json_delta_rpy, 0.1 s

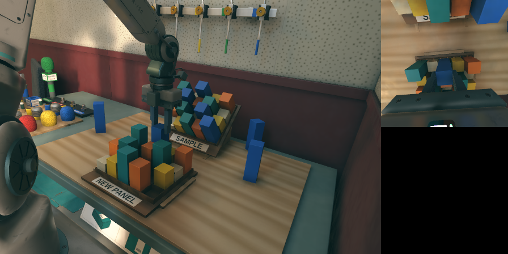R 503 92 138, 0 0 -100, 0 -100 0, 37. Base. Camera 10 -317 408, 79 49 -38, 55 -83 7

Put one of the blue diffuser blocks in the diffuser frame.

{"arm": {"position": {"x": 0.1, "y": -0.2, "z": -1.5}, "grip": 0.20}}
